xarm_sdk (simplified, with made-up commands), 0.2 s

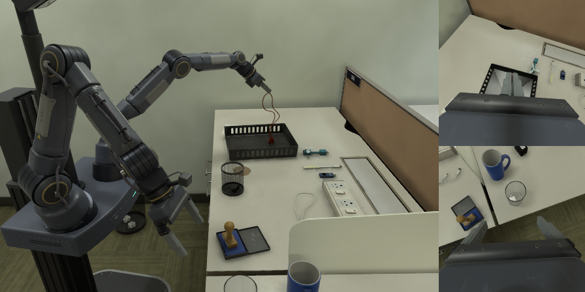R 497 -261 223, 50 -4 -87, -7 -100 0, 110. L 609 693 301, 64 32 -70, 45 -89 1, 2. Camera 716 -872 796, -20 87 -45, 98 21 -3
right.set_servo_cartesian([496.7, -260.6, 223.4, 179.7, -29.9, -4.1])
right.set_gripper_position(850)
left.set_servo_cartesian([609.2, 693.4, 300.6, 179.3, -45.9, 27.5])
left.set_gripper_position(16)

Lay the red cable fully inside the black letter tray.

right.set_servo_cartesian([496.6, -260.6, 223.4, 179.8, -29.9, -4.1])
left.set_servo_cartesian([587.5, 687.5, 250.8, 179.5, -40.7, 28.4])
left.set_gripper_position(0)
